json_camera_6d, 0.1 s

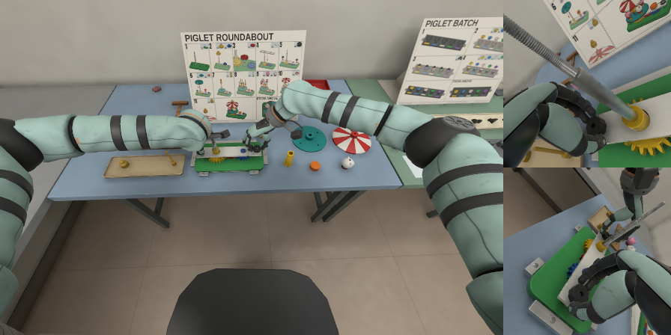R 18 -67 593, 1 54 84, -100 1 0, 26, tips 13 20 104, 20 58 105, 6 58 105. L -172 -60 590, 0 54 84, 52 72 -46, 26, tips 13 -20 104, 20 -59 105, 6 -58 105. Base. Head 1 46. Camera 519, 0 -54 -84
{"right": {"position": [0.018, -0.067, 0.593], "rotation": [0.013, 0.839, -0.545, -1.000, 0.014, -0.003], "gripper": 0.026, "thumb": [0.013, 0.020, 0.104], "index": [0.020, 0.058, 0.105], "middle": [0.006, 0.058, 0.105]}, "left": {"position": [-0.172, -0.060, 0.590], "rotation": [0.855, -0.436, 0.280, 0.518, 0.719, -0.463], "gripper": 0.026, "thumb": [0.013, -0.020, 0.104], "index": [0.020, -0.059, 0.105], "middle": [0.006, -0.058, 0.105]}, "base": [0.000, 0.000, 0.000], "head": [0.017, 0.803]}

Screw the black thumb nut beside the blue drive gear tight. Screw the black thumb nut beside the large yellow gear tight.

{"right": {"position": [0.019, -0.067, 0.594], "rotation": [-0.104, 0.834, -0.542, -0.994, -0.082, 0.065], "gripper": 0.021, "thumb": [0.013, 0.021, 0.104], "index": [0.020, 0.056, 0.105], "middle": [0.006, 0.057, 0.105]}, "left": {"position": [-0.172, -0.060, 0.590], "rotation": [0.907, -0.359, 0.222, 0.422, 0.760, -0.495], "gripper": 0.019, "thumb": [0.013, -0.023, 0.104], "index": [0.020, -0.055, 0.105], "middle": [0.005, -0.055, 0.105]}, "base": [0.000, 0.000, 0.000], "head": [0.017, 0.803]}
